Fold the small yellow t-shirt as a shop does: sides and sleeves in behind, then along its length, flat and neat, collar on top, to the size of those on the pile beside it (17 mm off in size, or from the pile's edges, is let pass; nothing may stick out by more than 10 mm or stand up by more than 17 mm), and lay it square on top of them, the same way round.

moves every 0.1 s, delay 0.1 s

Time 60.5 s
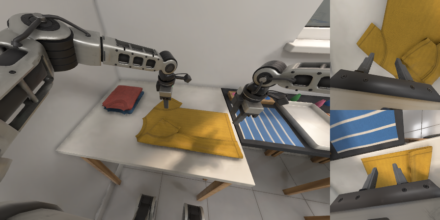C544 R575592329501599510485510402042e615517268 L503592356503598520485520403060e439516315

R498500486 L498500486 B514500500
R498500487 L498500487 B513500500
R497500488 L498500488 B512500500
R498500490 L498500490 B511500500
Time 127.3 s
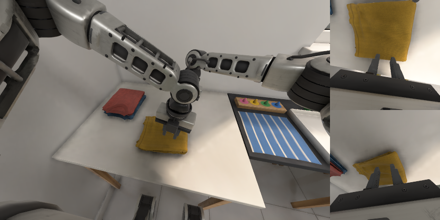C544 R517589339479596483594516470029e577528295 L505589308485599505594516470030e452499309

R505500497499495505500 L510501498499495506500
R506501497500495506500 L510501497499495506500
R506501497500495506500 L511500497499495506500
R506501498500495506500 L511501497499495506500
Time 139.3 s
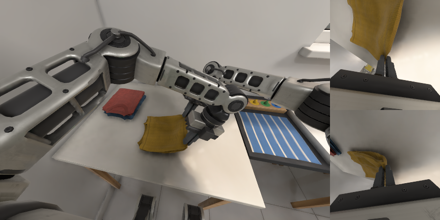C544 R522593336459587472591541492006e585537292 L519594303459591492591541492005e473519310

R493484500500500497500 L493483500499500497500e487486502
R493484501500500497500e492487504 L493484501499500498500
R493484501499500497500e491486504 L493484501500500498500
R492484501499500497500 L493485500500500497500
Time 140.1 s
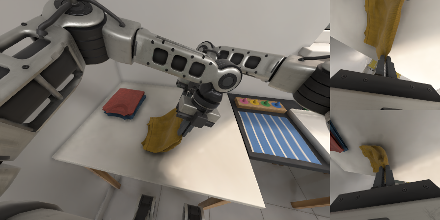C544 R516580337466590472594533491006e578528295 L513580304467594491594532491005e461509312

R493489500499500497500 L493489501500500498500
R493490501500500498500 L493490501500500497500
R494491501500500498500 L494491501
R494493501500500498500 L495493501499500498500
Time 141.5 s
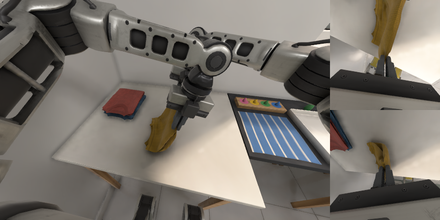C544 R511572337472592471596526491006e571523296 L508572304473596490596526491005e452506312

R493489501499500497500 L494489501500500498500
R493487501499500497500 L493487501500500497500
R493486500499500497500 L493486500499500496500
R493485500500500496500 L493485499499499496500
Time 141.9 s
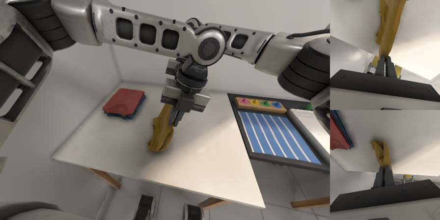C544 R508567337476592470597522491004e566520297 L505567305477597490597522491005e446504312

R493485500500500496500 L493485499499499497500
R493485499499500496500 L493484500499500496500
R494484499499500496500 L494484500499500496500e485493496
R495484499499500495500 L494484499499500496500e486492495
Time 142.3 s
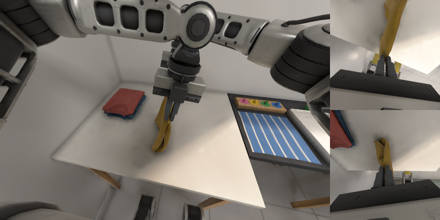C544 R505560337481593469598517491004e559516297 L502560304483598489598516491005e439501310

R496484499499501495500 L494485499499501496500
R496485499499502496500 L494485499499503496500
R497486498499503496500 L494486499499504496500
R499486498499504496500 L494487499499504496500
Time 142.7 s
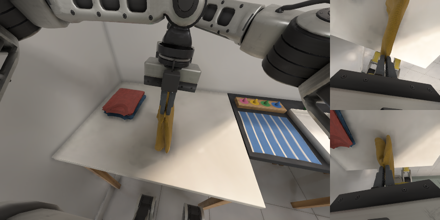C544 R503554336487594468599510488004e553512296 L499554304488599488599510488005e434500309

R500488498498505497500 L494488499498504497500
R500490499498505497500 L495489499498504497500
R500491499499504497500 L497491499499504497500
R500495499 L498495499
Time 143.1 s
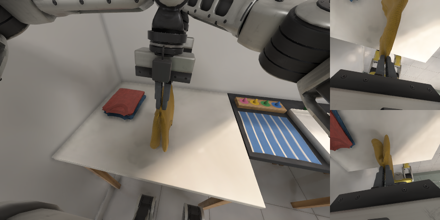C544 R503549336489594467598505482004e550510295 L497549303492599486598505482005e430499308

hold
R501500500
hold
hold
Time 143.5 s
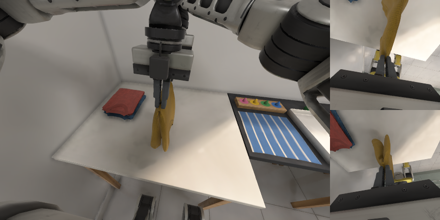C544 R503549335489594467598505481004e550510295 L497549303492599487598505481005e429499307

hold
hold
hold
hold
hold
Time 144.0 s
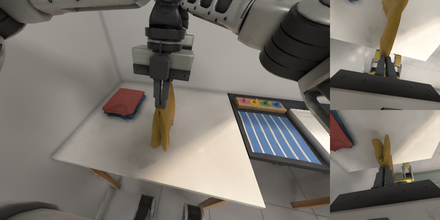C544 R503549335489594467598505481004e550510295 L497549303492599486598505481005e429499307

hold
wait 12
R500499500499503500500 L497499501500503500500
R501499500499505500500 L495499502499505500500
R502499500499507499500 L494499502499507499500
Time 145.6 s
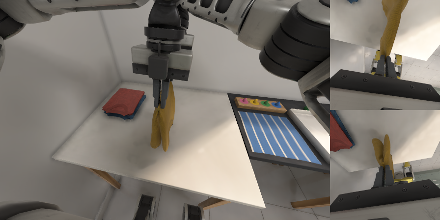C544 R503548335488594467597505478004e551510295 L496549304492599486597505478005e429500308

R502499500499507499500 L494499502499507499500
R502498500499508500500 L493499502500508499500
R502498500499509500500 L493498502499509500500
R502499500499509500500 L493498503499509500500
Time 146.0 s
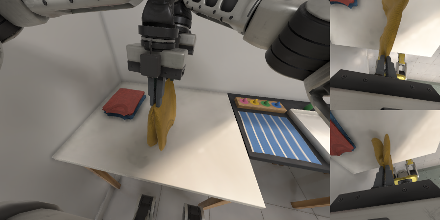C544 R504548335485593467594504466004e554510295 L493548305491599486594504466005e426501308

R502499499499509499500 L492499504499509499500
R502498499499510499500 L491499504499510499500
R501498499499511500500 L491498504499511500500
R502498499498511500500 L492498504499511500500
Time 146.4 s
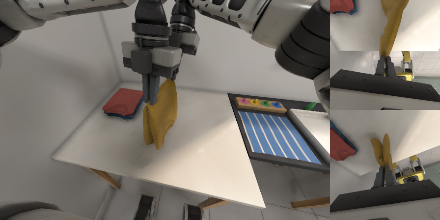C544 R505547335481593469588502453004e558509295 L490547306490599486588502453005e424503307

R502498499498511500500 L491498505499511500500
R501498499499512500500e512495498 L490498506499511500500e494499498
R502498498499512500500 L491499506499512500500e494495496
R502498498499512500500 L491499506499512500500e494493495
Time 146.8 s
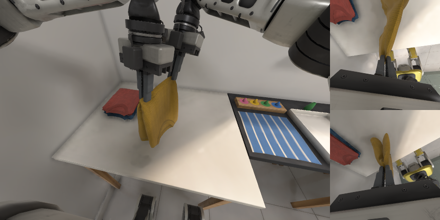C544 R506546334476592470579501439004e563508294 L486547309488598486579501439005e421503307

R501499498499512500500 L491498507499512500500e494495495
R500499498498512500500 L490498508499513500500e495494495
R500498497498513501500 L490498508499513500500e495493495
R501498497499513501500 L491498508500513501500e495495496
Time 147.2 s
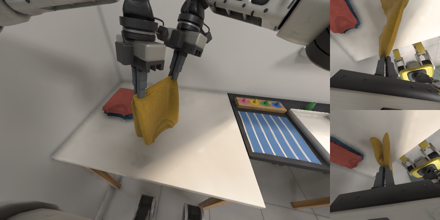C544 R506546333470592473567500425004e568507293 L482546312486598487567500425005e419500304

R501498497500513501500 L491498508500513501500e497496496
R499498497499513501500 L491499509500513501500e497494495
R499498497499513501500 L491499509500513500500e496495496
R499499497499513500500 L491498510500513500500e497495496
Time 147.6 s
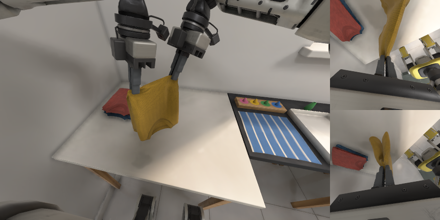C544 R506545332464591479551500414004e574506292 L478545316483598490551500414005e418498303

R498499497500513500500 L492499510499513501500e498494496
R498498497500513501500 L492499510500514501500e499496497
R498498497500513501500 L492498510500514501500e498499499
R497499497499513501500 L492498511500513501500e498498498
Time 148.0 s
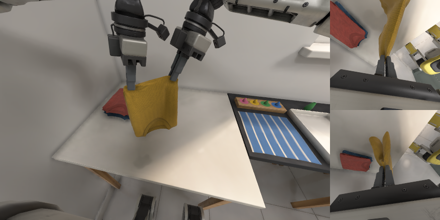C544 R505545331460591486533500406004e579504289 L474545320480598493533500406005e417497301

R497499497499513501500 L493499511500513501500e499494496
R497499497500513501500 L493499511500513501500e499495496
R496498497500513501500 L494499511500513501500
R496498497500513501500 L494499511500512500500
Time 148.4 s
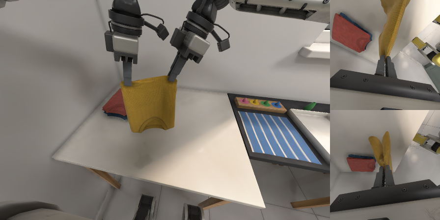C544 R503544329457590493515500401004e582501287 L471544325478597497514500401005e416495300

R496499497500512501500 L494499511500512500500
R496499497500512501500 L495499511500512501500e499497498
R495499498500512501500 L495499511500512501500e501493496
R495498498500511500500 L496499511501512501500e500495497
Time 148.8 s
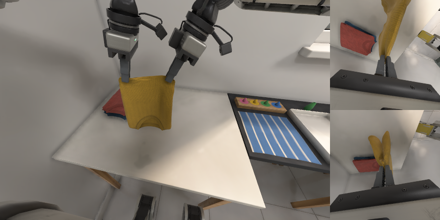C544 R501544328455589501497500400004e584499285 L469544329477597500497500400005e416495300

R494499498500511500500 L495499510501512500500e499500499
R494499498500511500500 L496499510500511500500
R495499499500511501500 L496499510500510501500
R495499499500510501500 L497499510500510501500
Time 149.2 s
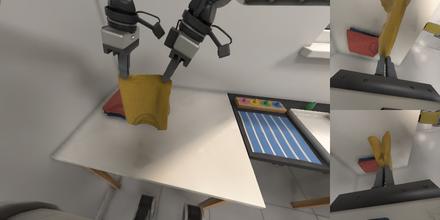C544 R499543327456589509481500402004e584495283 L467543334477597505481500402005e415495300

R495500498500510501500e497488495 L497499509500510501500
R494500498500510500500e495488495 L497499509500510500500
R494499499500509500500e495490496 L497500509500509500500
R495499500500508500500 L498500509501508500500
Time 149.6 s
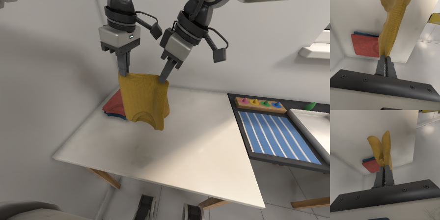C544 R497543327457589515467500406004e582491281 L466543338477597508467500406005e415496300

R495499500501508501500 L498500508501508501500
R495500499501507501500 L498500506500508501500
R495499499500507500500 L499499506500507500500
R496499499500507500500 L499499506500506500500
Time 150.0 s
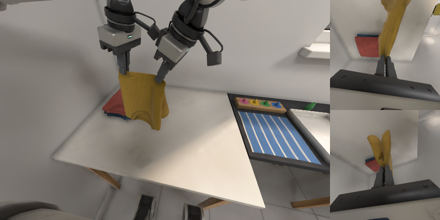C544 R494543327458589520457500410004e580488280 L465543341478597511457500410005e414497300

R496499500500506500500 L499500506500506500500
R498500500
hold
hold
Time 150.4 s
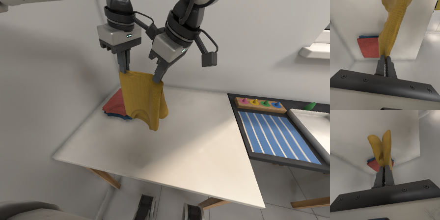C544 R493543327459589522452500412004e579487279 L465543342478597512452500412005e414497301

hold
hold
Le501493496
Le503483491
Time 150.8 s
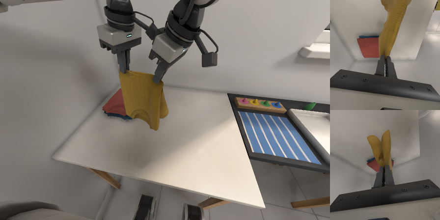C544 R493543327459589522452500412004e579487279 L465543342478597512452500412005e414496300

L500499500e506477488
Le508475486
Le510475485
Le512476485
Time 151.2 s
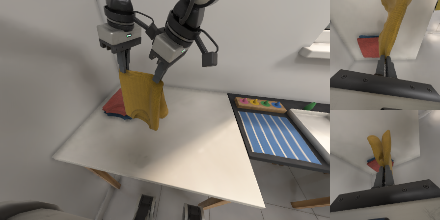C544 R493543327459589522452500412004e579487279 L465543342478597512452500412005e418486294

Le513477485
Le515477485
Le518478484
Le519479484
